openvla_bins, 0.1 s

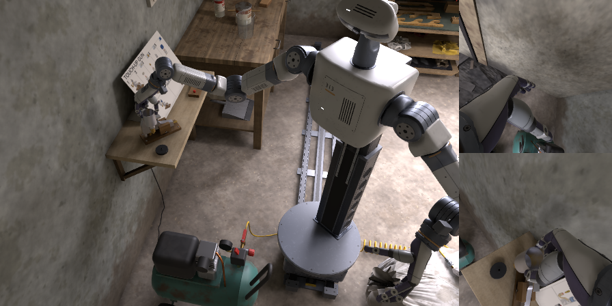R -344 -167 1523, 4 67 74, -98 19 -12, 30, tips 15 16 124, 16 76 126, 6 45 62, -10 43 56, -22 42 50. L 357 295 882, -86 26 43, -16 -95 25, 96, tips 15 12 123, 21 -106 124, 4 -106 125, -13 -107 122, -28 -104 102. Base. Camera 1215, -3 -67 -74

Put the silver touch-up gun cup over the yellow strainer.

128 128 128 129 158 161 39 128 128 128 128 128 128 128 128 128 128 128 128 128 128 128 128 128 128 128 128 128 255 128 128 128 128 128 128 128 128 128 128 128 128 128 128 128 128 128 128
